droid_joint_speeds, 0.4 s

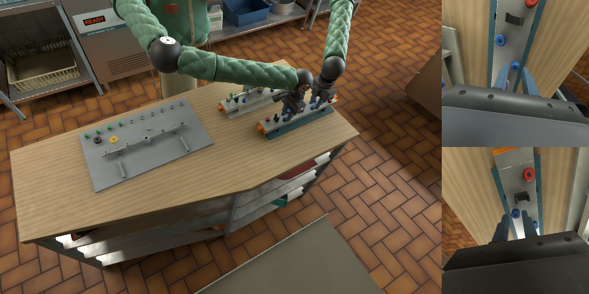R joints 95 -5 -102 71 98 -79 -24, 779 312 90, -1 0 -100, -99 -15 1, 27. L joints 104 66 -114 103 92 -78 -46, 754 476 91, 1 0 -100, 99 15 1, 27. Torso joints 631. Base. Camera 1357 -246 938, -50 22 -84, 33 94 5

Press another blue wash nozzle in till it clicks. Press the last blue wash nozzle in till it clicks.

[0.00, 0.00, 0.00, 0.00, 0.00, -0.01, 0.00, 0.99, 0.00, 0.00, 0.00, 0.00, 0.00, 0.00, 0.00, 0.99, -0.002, 0.000, 0.000, 0.000]
